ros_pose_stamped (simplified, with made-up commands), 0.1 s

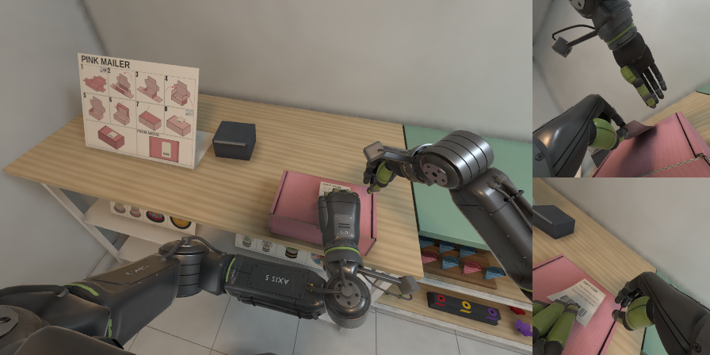R 524 -105 146, 3 14 -99, 99 16 5, 10, tips 15 34 125, 21 59 125, 4 60 125, -12 60 121, -27 62 109. L 468 -39 135, 80 15 -58, -57 -10 -81, 0, tips 15 -42 123, 17 -53 125, 6 -45 63, -10 -43 56, -22 -42 51. Base. Head 16 47. Camera 99 20 571, 65 19 -73, 27 -96 0
right_pose: {position: {x: 0.5243, y: -0.1046, z: 0.1463}, orientation: {x: -0.644, y: -0.761, z: -0.063, w: 0.033}}
right_gripper: {position: 0.0104}
right_thumb: {thumb_x: 0.0147, thumb_y: 0.0340, thumb_z: 0.1248}
right_index: {index_x: 0.0208, index_y: 0.0594, index_z: 0.1251}
right_middle: {middle_x: 0.0042, middle_y: 0.0595, middle_z: 0.1254}
right_ring: {ring_x: -0.0121, ring_y: 0.0605, ring_z: 0.1214}
right_little: {little_x: -0.0274, little_y: 0.0623, little_z: 0.1090}
left_pose: {position: {x: 0.4682, y: -0.0388, z: 0.1354}, orientation: {x: -0.684, y: 0.569, z: -0.290, w: 0.353}}
left_gripper: {position: 0.0000}
left_thumb: {thumb_x: 0.0151, thumb_y: -0.0422, thumb_z: 0.1232}
left_index: {index_x: 0.0165, index_y: -0.0529, index_z: 0.1246}
left_middle: {middle_x: 0.0065, middle_y: -0.0451, middle_z: 0.0627}
left_ring: {ring_x: -0.0104, ring_y: -0.0433, ring_z: 0.0556}
left_little: {little_x: -0.0220, little_y: -0.0417, little_z: 0.0507}
base: {forward: 0.0000, left: 0.0000, turn_left: 0.000}
head: {pan: 0.279, tilt: 0.820}

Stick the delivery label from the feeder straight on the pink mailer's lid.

right_pose: {position: {x: 0.5293, y: -0.0559, z: 0.1366}, orientation: {x: -0.645, y: -0.761, z: -0.063, w: 0.031}}
right_gripper: {position: 0.0105}
right_index: {index_x: 0.0208, index_y: 0.0596, index_z: 0.1251}
right_ring: {ring_x: -0.0121, ring_y: 0.0604, ring_z: 0.1214}
right_little: {little_x: -0.0275, little_y: 0.0622, little_z: 0.1090}
left_pose: {position: {x: 0.4618, y: -0.0379, z: 0.1201}, orientation: {x: -0.683, y: 0.569, z: -0.290, w: 0.353}}
left_thumb: {thumb_x: 0.0162, thumb_y: -0.0490, thumb_z: 0.1208}
left_index: {index_x: 0.0181, index_y: -0.0438, index_z: 0.1211}
left_ring: {ring_x: -0.0106, ring_y: -0.0437, ring_z: 0.0553}
left_little: {little_x: -0.0213, little_y: -0.0408, little_z: 0.0513}
base: {forward: -0.0002, left: 0.0000, turn_left: 0.000}
head: {pan: 0.277, tilt: 0.820}
